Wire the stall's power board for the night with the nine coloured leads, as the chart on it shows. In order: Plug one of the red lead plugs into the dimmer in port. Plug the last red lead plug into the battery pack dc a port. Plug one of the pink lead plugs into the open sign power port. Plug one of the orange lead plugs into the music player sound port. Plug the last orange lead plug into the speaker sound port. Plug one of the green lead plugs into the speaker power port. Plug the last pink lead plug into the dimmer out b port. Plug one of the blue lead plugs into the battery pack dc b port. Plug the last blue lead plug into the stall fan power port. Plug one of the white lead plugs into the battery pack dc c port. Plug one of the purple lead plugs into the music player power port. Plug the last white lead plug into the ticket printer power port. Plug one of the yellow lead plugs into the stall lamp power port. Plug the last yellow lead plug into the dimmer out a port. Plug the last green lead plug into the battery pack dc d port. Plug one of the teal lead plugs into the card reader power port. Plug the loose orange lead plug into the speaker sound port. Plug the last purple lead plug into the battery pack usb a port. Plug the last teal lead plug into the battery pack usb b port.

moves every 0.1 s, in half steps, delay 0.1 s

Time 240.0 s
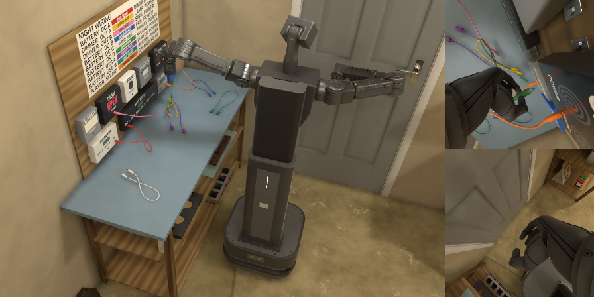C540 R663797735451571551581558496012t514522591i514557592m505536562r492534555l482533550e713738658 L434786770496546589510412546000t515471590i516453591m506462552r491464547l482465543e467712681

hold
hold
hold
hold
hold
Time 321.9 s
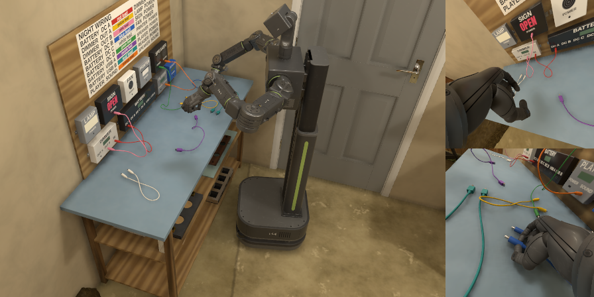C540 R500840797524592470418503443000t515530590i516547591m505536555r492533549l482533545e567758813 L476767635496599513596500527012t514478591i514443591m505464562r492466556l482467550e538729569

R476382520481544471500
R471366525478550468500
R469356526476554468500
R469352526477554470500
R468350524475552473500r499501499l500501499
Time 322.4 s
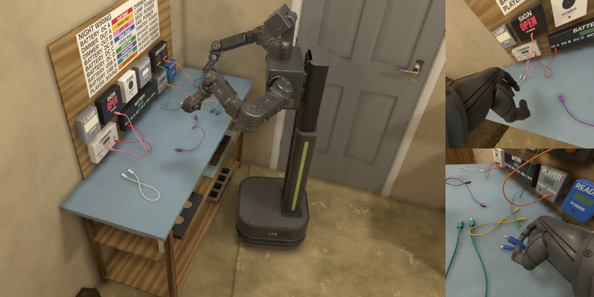C540 R495815801528582451406514469000t515530590i516547591m505537553r492534548l482534544e571750815 L476767635496599513596500527012t514478591i514443591m505464562r492466556l482467550e538729569

R470348521476550475500
R470348519474548477500
R471346515473546482500
R472346511472546484500
R473348506470546486500
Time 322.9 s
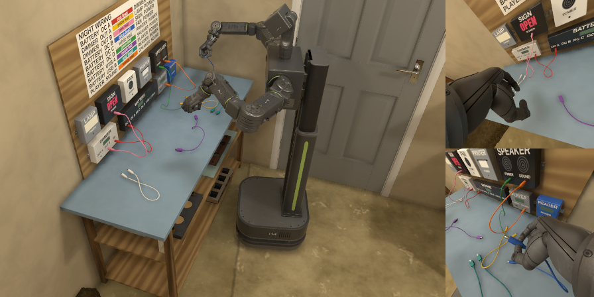C540 R487782805519567428404528501000t515530590i516547591m505537553r491535547l482535543e573744816 L476767635496599513596500527012t514478591i514443591m505464562r492466556l482467550e538729569

R474348502468546487500e496474499 Le500500500
R475348498465546490500e496474499
R475348489461546492500e498476498
R476350483455546494500
R474358469452544497500
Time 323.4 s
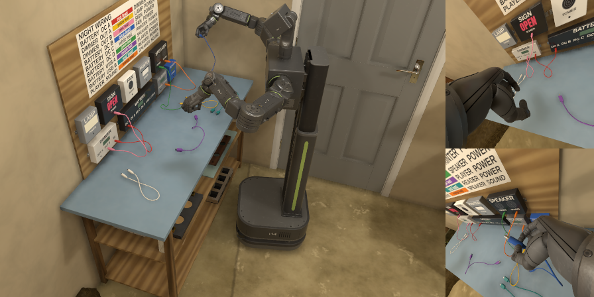C540 R480750806496547412412539525000t515530590i516547591m505537553r491535547l482535543e573739816 L476767635496599513596500527012t514478591i514443591m505464562r492466556l482467550e538729569

R473368455451542499500
R470390433455536502500
R466420407464526502500
R459450384476516503500
R453474365484508504500
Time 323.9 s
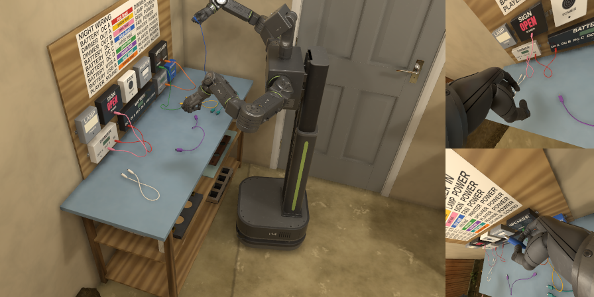C540 R473723795470517406420550534000t515530590i516547591m505537553r491535547l482535543e573736816 L476767635496599513596500527012t514478591i514443591m505464562r492466556l482467550e538729569

R450490353491504504500e452490488
R451498349493502504500e443486484
R454498353495500505500
R455498358497500505500
R462500377497500503500
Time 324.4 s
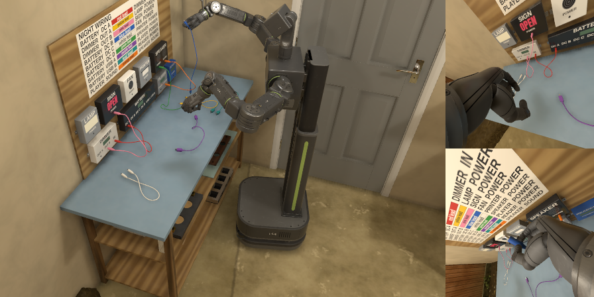C540 R461720765466509406421551533000t515530590i516547591m505537553r491535547l482535543e563734813 L476767635496599513596500527012t514478591i514443591m505464562r492466556l482467550e538729569

R470500406
R482500440498502502500
hold
R500498490
hold
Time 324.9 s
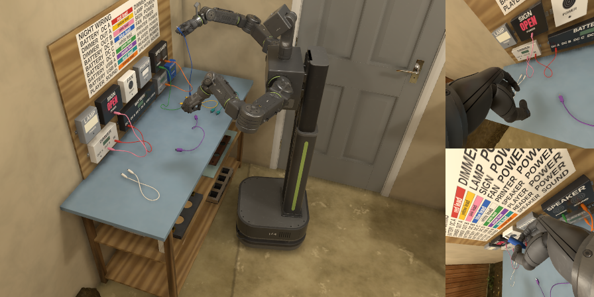C540 R455720747466507406420550533000t515530590i516547591m505537553r491535547l482535543e554732810 L476767635496599513596500527012t514478591i514443591m505464562r492466556l482467550e539729569

hold
hold
hold
hold
hold
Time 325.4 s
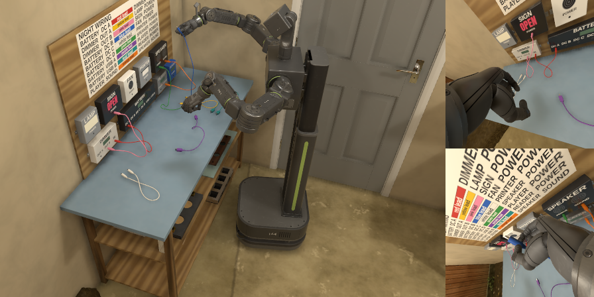C540 R455720747466507406420550533000t515530590i516547591m505537553r491535547l482535543e553732810 L476767635496599513596500527012t514478591i514443591m505464562r492466556l482467550e539729569

hold
B500500501
B501502508
B503506522
B505510536
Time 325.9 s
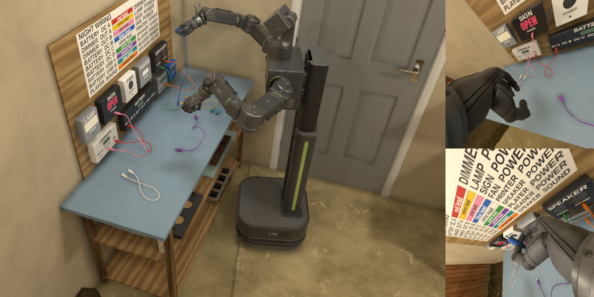C540 R454720746466506406419550532000t515530590i516547591m505537553r491535547l482535543e552732809 L477767634496599513596500528012t514478591i514443591m505464562r492466556l482467550e539729568

B507514549
B508517559
B509519567
B510520571
B510520572
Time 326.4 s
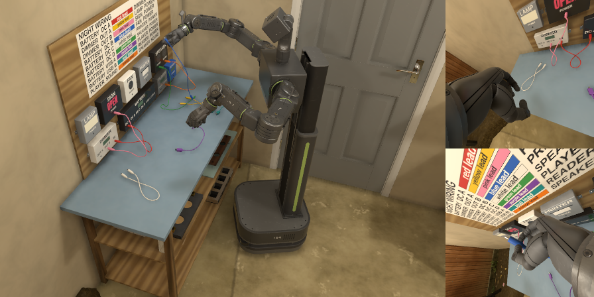C540 R441720709485507401415550516000t515530590i516547591m505537553r491535547l482535543e525732790 L485768604494599512589500546012t514478591i514443591m505464562r492466556l482467550e559729551

B509519570
B508518566
B508516558
B506513547
B505510534
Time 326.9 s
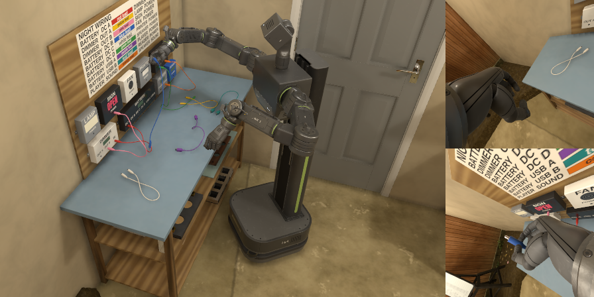C540 R436720658510507401413550494000t515530590i516547591m505537553r491535547l482535543e497732758 L504767568491599510574500567012t514478591i514443591m505464562r492466556l482467550e589729536

B503506520
hold
hold
hold
hold
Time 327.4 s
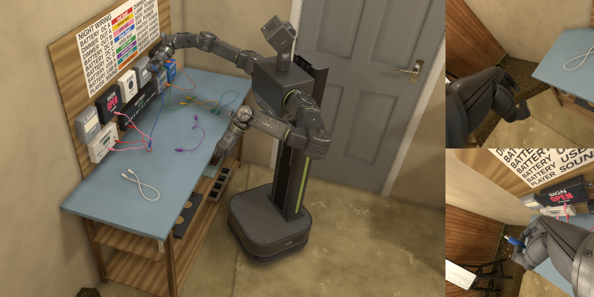C540 R437720645517507402414550488000t515530590i516547591m505537553r491535547l482535543e490732749 L511767559490599510570500572012t514478591i514443591m505464562r492466556l482467550e598729533

hold
hold
hold
hold
hold
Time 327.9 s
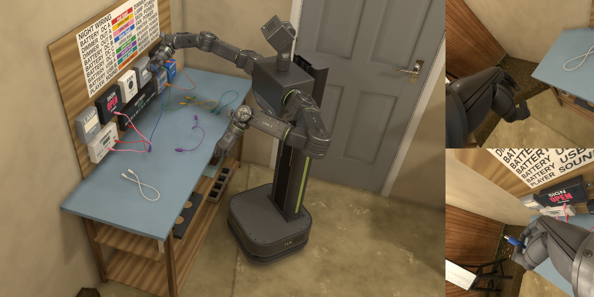C540 R436720645517507402414550488000t515530590i516547591m505537553r491535547l482535543e490732749 L511767559490599510570500572012t514478591i514443591m505464562r492466556l482467550e598729533

hold
hold
R506498488
R508500473
R515500447498500500500
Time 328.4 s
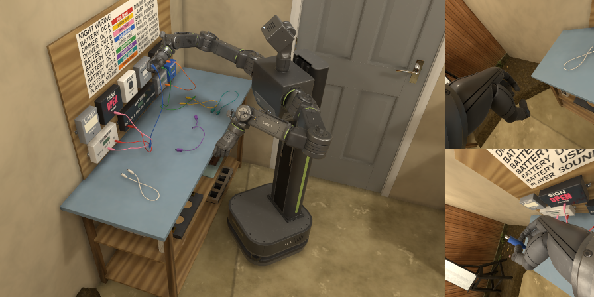C540 R436720645517507402414550488000t515530590i516547591m505537553r491535547l482535543e490732748 L511767559490599510570500572012t514478591i514443591m505464562r492466556l482467550e598729533

R519500422
R526500391496500501500
R532500370
R534500355496502501500e459472394
R536500350496502499500e464474385
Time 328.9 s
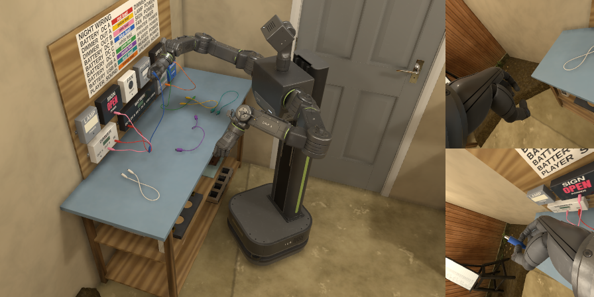C540 R440720627517505402414549487000t515530590i516547591m505537553r491535547l482535543e484730737 L511767559490599509570500572012t514478591i514443591m505464562r492466556l482467550e598729533

R534502361494504499500e472476385
R530510380495506497500
R523526421494508491500
R513540466495512487500
R503560522493516479500
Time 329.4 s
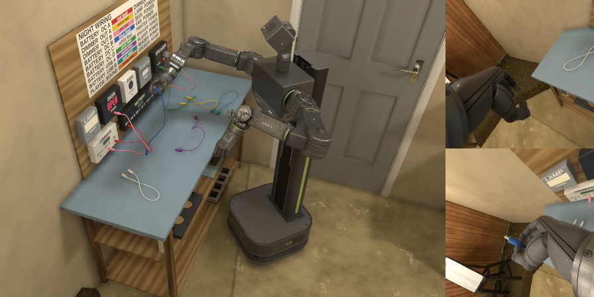C540 R445722599515502401415551488000t514530590i516547591m505537553r491535547l482535543e478726716 L511768559490599510570500572012t514478591i514443591m505464562r492466556l482467550e598729533

R495572567492522473500
R488580599492526465500e507586576
R486584616493528463500e517604584 Le498494500
R484588620493528461500e527610584
R486592620495528460500e538600584
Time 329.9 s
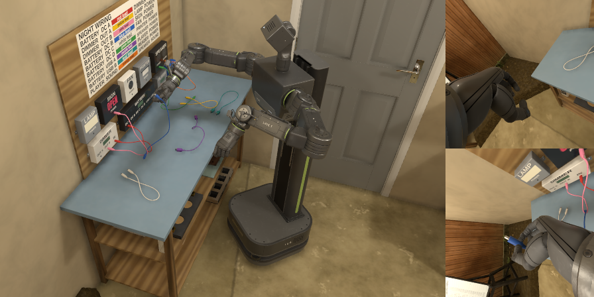C540 R444736611499495400426567497000t514530590i516547591m505537553r491535547l482535543e479740726 L511767559490599510570500572012t514478591i514443591m505464562r492466556l482467550e598729533

R486598616495528462500e546592578
R487604612495526462500e553586572
R486610610498526464500e558582565
R485614606498526466500e563580561
R483616606498526466500e566572555
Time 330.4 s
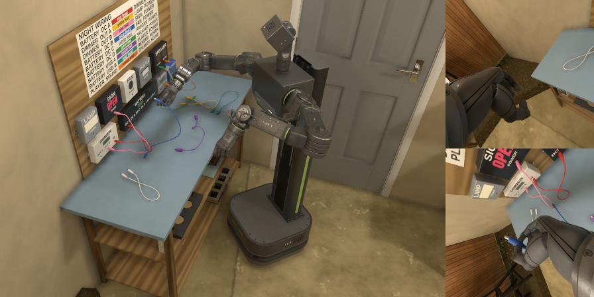C540 R440757635477494403448585507000t514530590i516547591m505537553r491535547l482535543e489760743 L511767559490599510570500572012t514478591i514443591m505464562r492466556l482467550e598728533

R481616605498526466500e568570548
R477616604498526466500e570572537
R470616603499526467500e568576521
R464616601499526467500e561574509
R456618596499526467500e548556503
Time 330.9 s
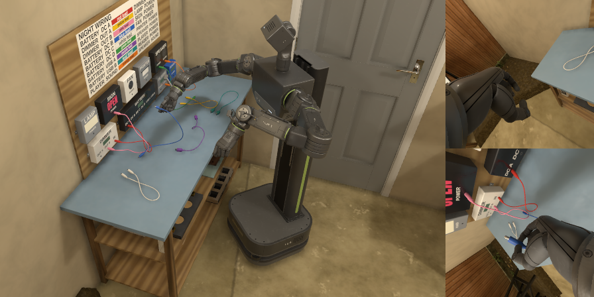C540 R435782657459500409472595513000t514530590i516547591m505537553r491535547l482535543e503775753 L511767559490599510570500572012t514478591i514443591m505464562r492466556l482467550e598728533

R446616588499526467500
R438612580499524469500
R432606571500522471500
R427596560499520476500
R429584549499516480500
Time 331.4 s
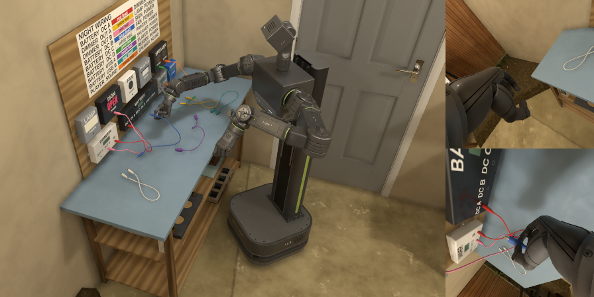C540 R423806676445510417497599514000t514530590i516547591m505537553r491535547l482535543e509783752 L511767559490599510570500572012t514478591i514443591m505464562r492466556l482467550e598728533

R431570538500514484500
R441554530499510488500
R452540521500506492500
R464526514501504496500
R476516510
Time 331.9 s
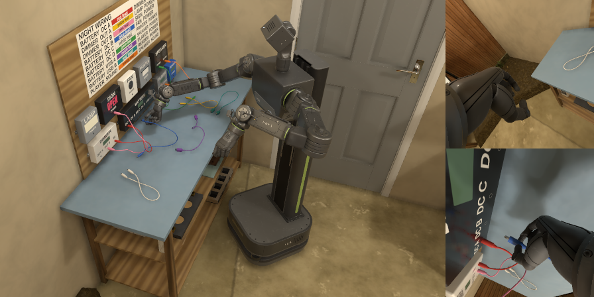C540 R409821684440516422510599513000t514530590i516547591m505537553r491535547l482535543e504787742 L511767559490599510570500572012t514478591i514443591m505464562r492466556l482467550e598728533

hold
R497502503500502500500
hold
hold
hold
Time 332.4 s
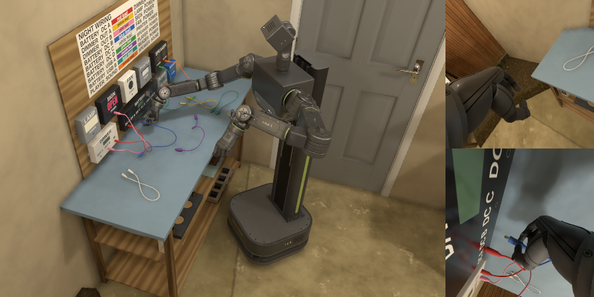C540 R406823686439517423511599513000t514530590i516547591m505537553r491535547l482535543e502787739 L511767559490599510570500572012t514478591i514443591m505464562r492466556l482467550e598728533

hold
hold
hold
hold
R494498501
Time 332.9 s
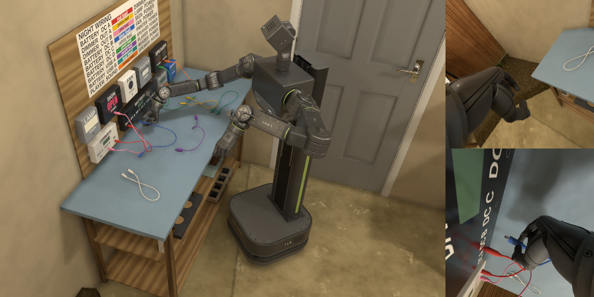C540 R406823686439517423511599513000t514530590i516547591m505537553r491535547l482535543e502787739 L511767559490599510570500572012t514478591i514443591m505464562r492466556l482467550e598728533

R486496503
R480496503
R479496505
R479496505
R481496506
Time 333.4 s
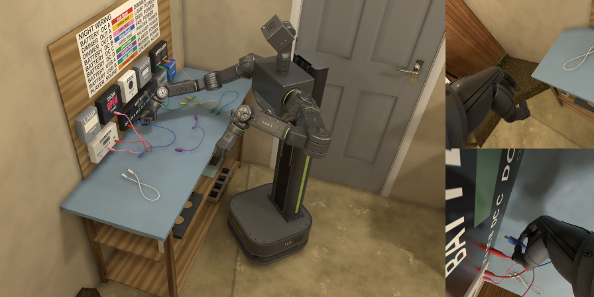C540 R403823686439517423511599513000t514530590i516547591m505537553r491535547l482535543e500786737 L511767559490599510570500572012t514478591i514443591m505464562r492466556l482467550e598728533

R483496506
R487498505500500500500
R492500502502500500500
hold
R500498502500500500500
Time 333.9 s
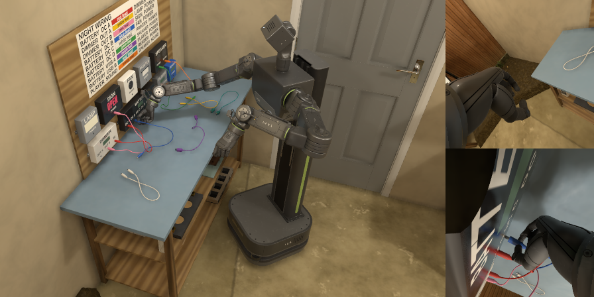C540 R399823687439517422511599513000t514530590i516547591m505537553r491535547l482535543e497785734 L511767559490599510570500572012t514478591i514443591m505464562r492466556l482467550e598728533

R499494506496500501500
R497496507
R495498505500500500500
R491500506
R487500507
